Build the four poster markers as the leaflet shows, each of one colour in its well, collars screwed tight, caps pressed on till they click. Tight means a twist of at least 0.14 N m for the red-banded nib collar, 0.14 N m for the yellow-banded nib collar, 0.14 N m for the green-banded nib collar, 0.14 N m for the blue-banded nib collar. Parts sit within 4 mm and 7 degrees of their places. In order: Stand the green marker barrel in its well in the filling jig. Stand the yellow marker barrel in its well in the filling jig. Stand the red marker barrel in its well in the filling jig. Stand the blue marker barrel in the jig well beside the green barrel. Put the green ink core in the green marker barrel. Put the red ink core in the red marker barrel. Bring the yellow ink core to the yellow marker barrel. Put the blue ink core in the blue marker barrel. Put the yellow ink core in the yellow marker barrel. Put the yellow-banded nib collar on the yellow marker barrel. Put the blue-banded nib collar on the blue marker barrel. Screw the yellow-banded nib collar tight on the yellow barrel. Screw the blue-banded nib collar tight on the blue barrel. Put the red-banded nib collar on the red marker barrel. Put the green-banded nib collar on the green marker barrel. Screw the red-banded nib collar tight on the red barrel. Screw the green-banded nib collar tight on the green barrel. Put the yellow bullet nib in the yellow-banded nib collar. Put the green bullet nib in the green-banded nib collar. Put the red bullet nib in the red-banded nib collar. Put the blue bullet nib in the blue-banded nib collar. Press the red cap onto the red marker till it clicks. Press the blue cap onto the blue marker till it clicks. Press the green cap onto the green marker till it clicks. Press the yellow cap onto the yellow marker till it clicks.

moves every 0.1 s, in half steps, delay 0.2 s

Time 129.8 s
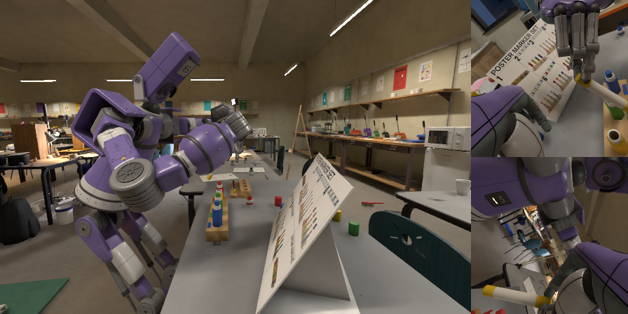C508 R484527445513574565430460559003t514535624i515560626m507545564r489543557e445532364 L495534469500600500438500578029t515484624i515423625m507457574r490460566e478498562

R485528517497494458500
R491534508498496474500
R498522502500498488500
R500508500
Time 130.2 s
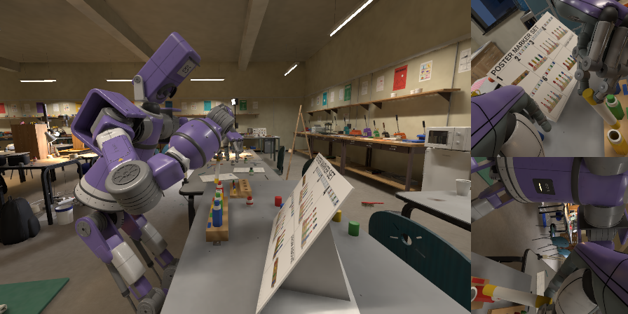C508 R481531451537566565416494554003t515535624i515560626m507545564r489543557e443534363 L495534469500600500438500578029t515484624i515423625m507457574r490460566e478499562

R500502500500500500500
R500500500
hold
R500502500502500498500
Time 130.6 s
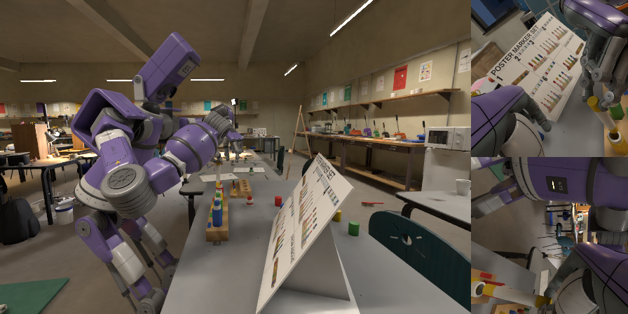C508 R481534451540564566415499553003t515535624i515560626m507545564r489543557e441535362 L495534469500600500437500578029t515484624i515423625m507457574r490460566e478499562

R498504498504500497500
R498508498506500497500
R498510498505500495500
R498510498505500495500
R498510498506502497500
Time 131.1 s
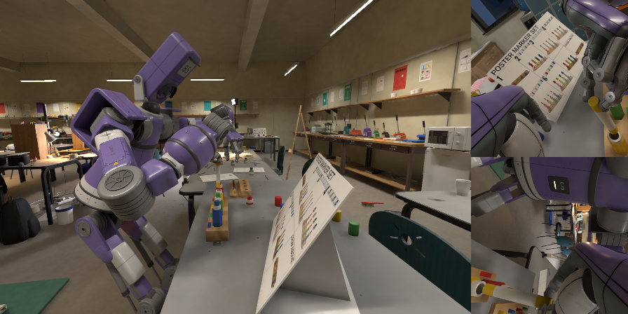C508 R481534451541562567415499553003t515535624i515560626m507545564r489543557e439536362 L495534469500600500438500578029t515484624i515423625m507457574r490460566e478499562

R500508500
R500506500t502509497i501493498
hold
hold
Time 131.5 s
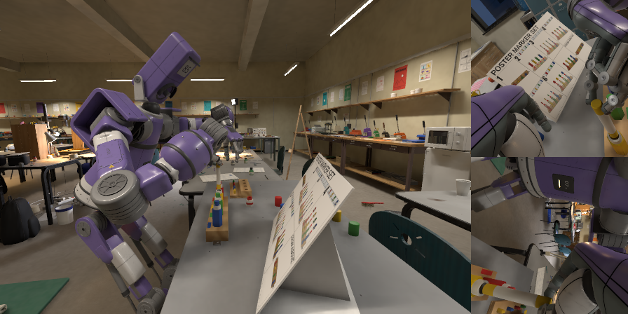C508 R480536451543558569416499554003t515535624i515560626m507545564r489543557e436538361 L495534469500600500438500578029t515484624i515423625m507457574r490460566e478499562

hold
R502500500
R502502500
R502504500
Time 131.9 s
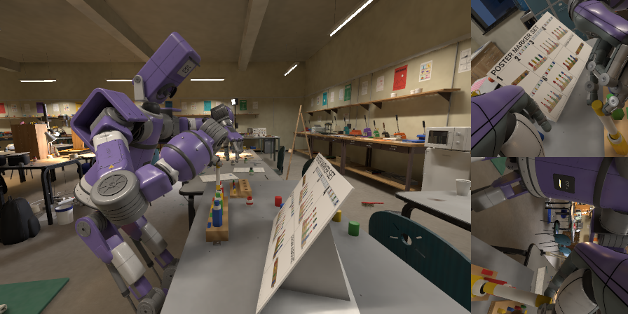C508 R480537451543558569416499554002t515535624i515561626m507545564r489543557e436538361 L495534469500600500437500578029t515484624i515423625m507457574r490460566e478499562

R502504500
R500504500
R500506500
hold
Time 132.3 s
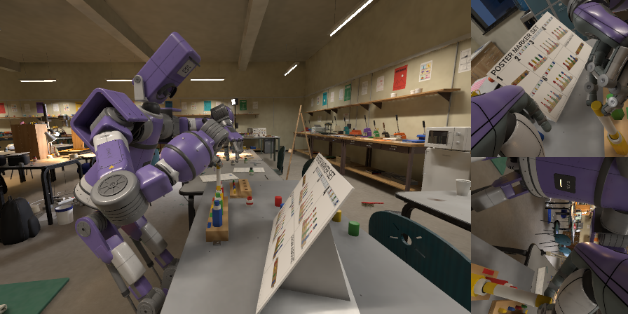C508 R481537451543558569416499554002t515535624i515561626m507545564r489543557e436538361 L495534469500600500437500578029t515484624i515423625m507457574r490460566e478499562

R500504500
hold
hold
hold
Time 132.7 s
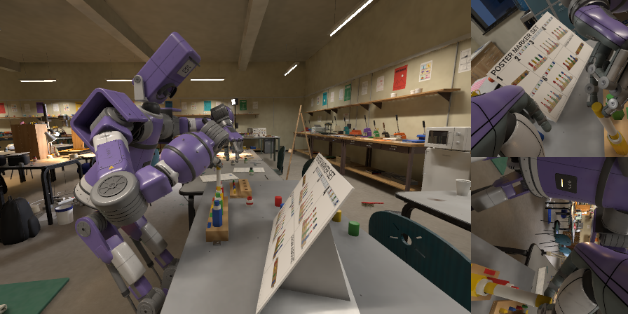C508 R481538451543558569416499554002t515535624i515561626m507545564r489543557e435539361 L495534469500600500437500578029t515484624i515423625m507457574r490460566e478499562

R500508500
R500518498500500498500
R498528498
R498532500500500498500
R498540500500500498500e481510497
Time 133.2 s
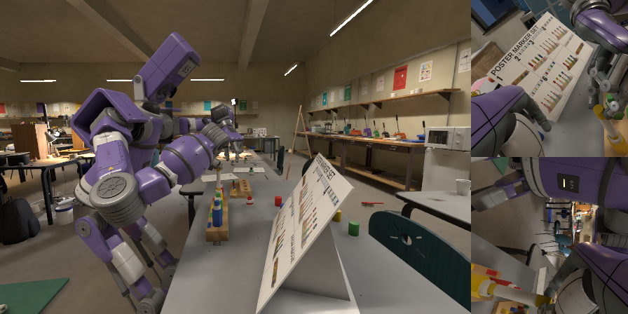C508 R481540451543558569416500554002t515535624i515561626m507545564r489543557e434540361 L495534469500600500437500578029t515484624i515423625m507457574r490460566e478499562

R500544500e481510497
R500546500500500498500e482512501
R500544500
R500538500
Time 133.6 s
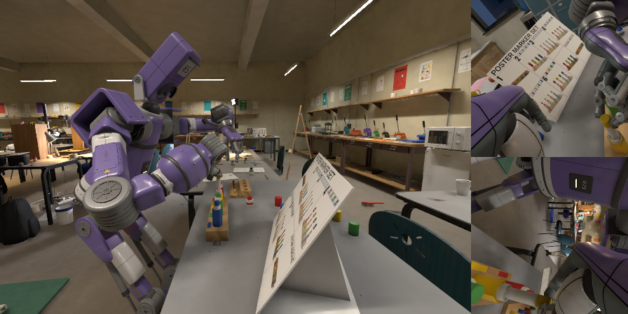C508 R481549451544558569416501554002t515535624i515561626m507545564r489543557e431542361 L495534469500600500438500578029t515484624i515423625m507457574r490460566e478498562

R500536500
R500528500
R498524500t500508498i501492498
hold
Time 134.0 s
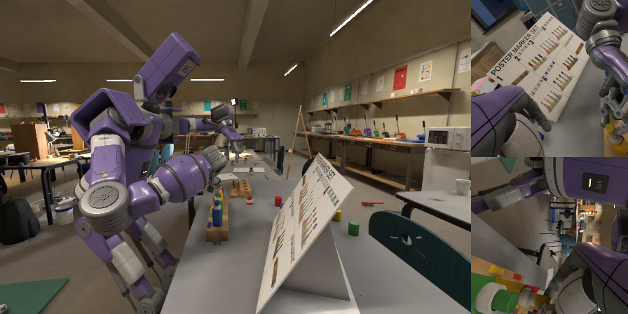C508 R481557451544557569416501554002t515535624i515561626m507545564r489543557e427545362 L495534469500600500437500578029t515484624i515423625m507457574r490460566e478498562

R500504498
hold
hold
Rt501506498i501494498 L528512495500498500500t500501500
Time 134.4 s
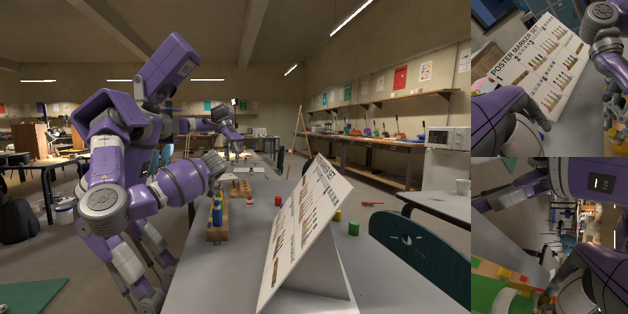C508 R480561451544557569416501553002t515535624i515561626m507545564r489543557e426546362 L495534469500600500437500578029t515484624i515423625m507457574r490460566e478498562

Rt500502499i500498499 L558524493500494500500
Rt500499500i500501500 L589532487500488500500e516514477
R502494500t500499500i500501500 L609536484500484500500e521514470
R500476500502502500500t500498500i500502500 L615542483500482500500e526520459
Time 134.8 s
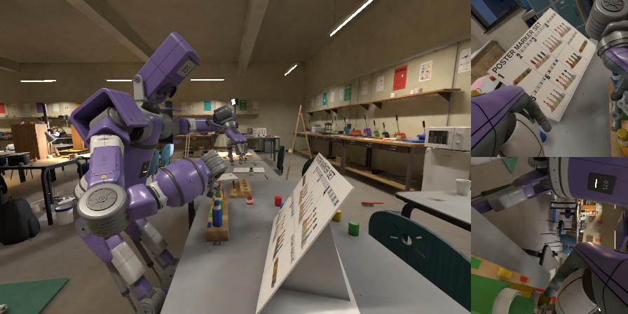C508 R480561451544557569416501554003t515535624i515561626m507545564r489543557e426546362 L501537468500600500436500577029t515484624i515423625m507457574r490460566e479500561

R497458496504508499500t500498500i500502500 L615546483500482498500e527524453
R496454476510526498500t500495500i499505500m500500502r500499501 L613552484500482498500e524526451
R495460454516544499500t500489500i499509500m500498504r500498504 L611558484500482498500e524526447
R489474435520556501500t500485500i500513499m500499503r501498506 L607564483500482498500e523528442
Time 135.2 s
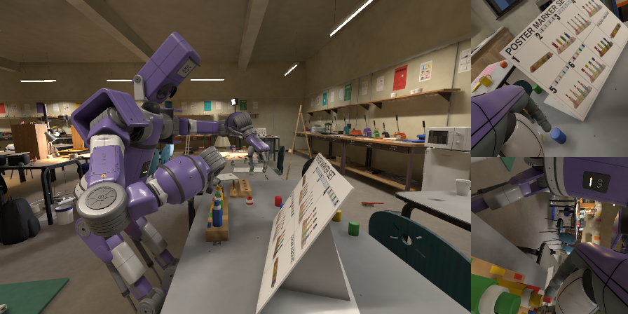C508 R480556450546557568417501556006t515533624i515563626m507545564r489543557e426545361 L525546464499600500427499568030t515484624i515423625m507457574r490460566e485504552

R490486425523558502500t500488500m500498505r501499506 L601568485499484496500e520530438
R491494433519548503500m499500506r500499505e393416455 L579558489499486496500
R495500444514538502500m499500506e426420470 L560546492500490498500
R498502452512532502500 L550540494500492498500
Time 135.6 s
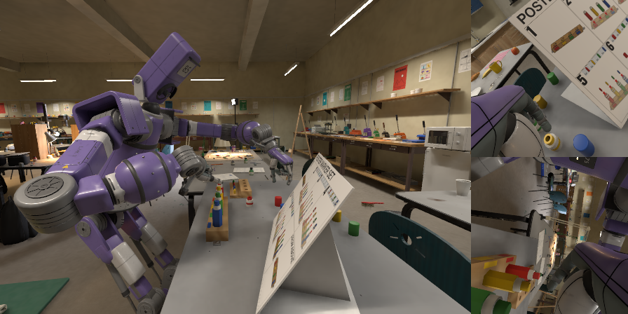C508 R480549437569549553444491582026t515519624i515576625m507543568r490541563e404535350 L548559461499600500419499559030t515484624i515423625m507457574r490460566e490510539

R497502460511528502500 L543536493500494498500
R498500476506516501500e464500506 L526520496
Re478538516 L508506499500498498500
Re484556523
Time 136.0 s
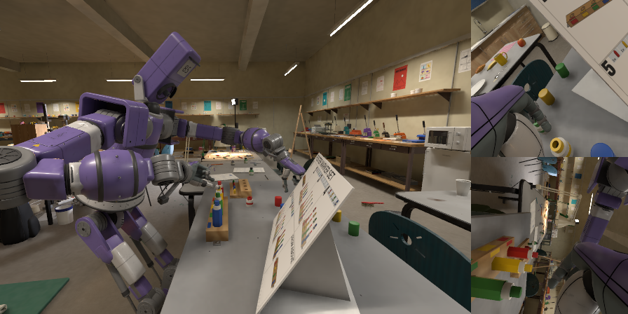C508 R479549426580546538467481592029t515516624i515578625m506543574r490540566e390521345 L560568459499600500416499554030t515484624i515423625m507457574r490460566e492514530

Re486560529
Re487562533
Re490564536
R499502492502506502500e481566546 L502504500t500498500i500501500
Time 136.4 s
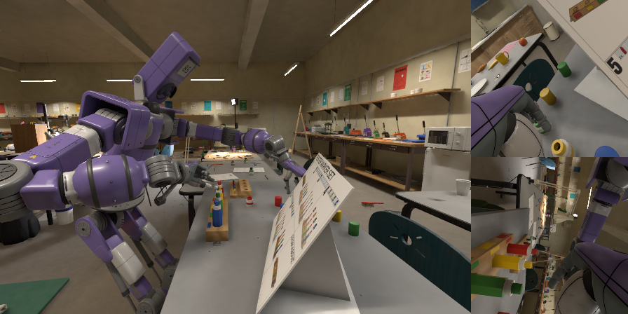C508 R479549425581546537468480593029t515516624i515578625m506543574r490540566e386531350 L561569459500600500415500553030t515484624i515423625m507457574r490460566e492514529

R497502458511528506500e444552554 L518516497t500499500i500500501
R496506424520548511500e413526553 L530528495500498500500i500499500
R493510406523558515500e409508551 L522522496
R494510404523558518500e420498544
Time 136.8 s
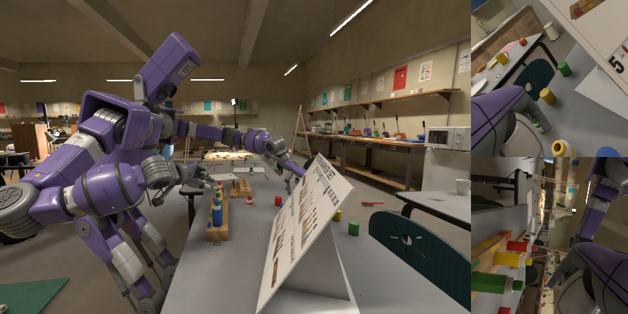C508 R479549421583546532476477594029t515516624i515578625m506543574r490540566e379544359 L563570459500600500415500553029t515484624i515423625m507457574r490460566e492515527

R496510403526558520500e436488533
R499512405526556520500e450478518 Li500501500
R498514403526556522500
R498514403526554524500
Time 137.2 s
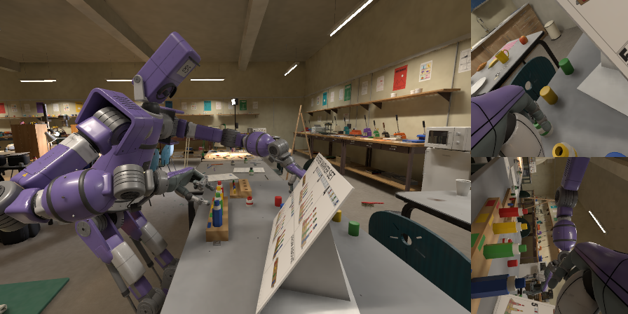C508 R478551399584554505521460589029t515516624i515578625m506543574r490540566e362545369 L565573458500600500415500552029t515484624i515422625m507457574r490460566e492516524

R500518401527554526500
R500518403527552528500
R502520402528550532500e515512495
R503522404528548532500
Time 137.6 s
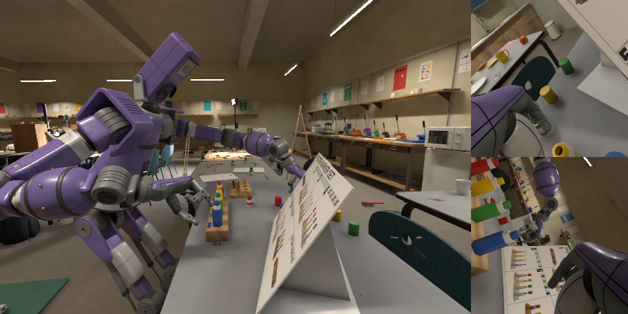C508 R477556377570569486560452564029t515516624i515578625m506543574r490540566e356538368 L565573458500600500415500552029t515484624i515423625m507457574r490460566e492516524

R503524404528548534500
R505528404529546538500
R504530400529544540500
R504534398527540540500
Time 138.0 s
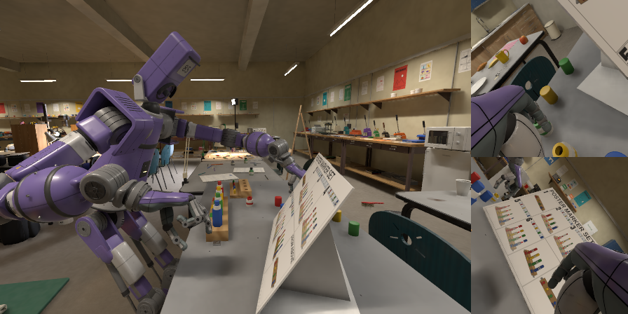C508 R476561356545588481588461527029t515516624i515578625m506543574r490540566e361540366 L565573458500600500415500552029t515484624i515423625m507457574r490460566e492516524

R505536394527536538500
R504534398522532533500
R501526417514522524500
R499518445509512515500
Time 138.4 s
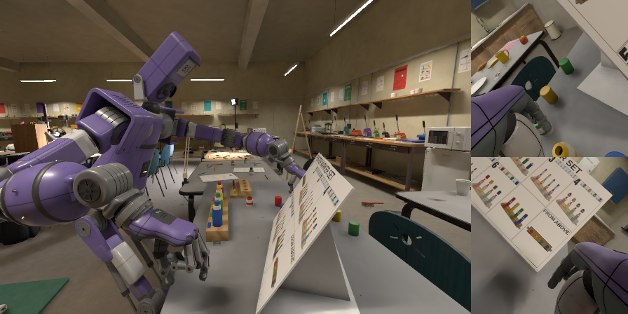C508 R475569335513599493599487492029t515516624i515578625m506543574r490540566e374533354 L565573458500600500415500552029t515484624i515423625m507457574r490460566e492516524

R500508474
hold
hold
hold
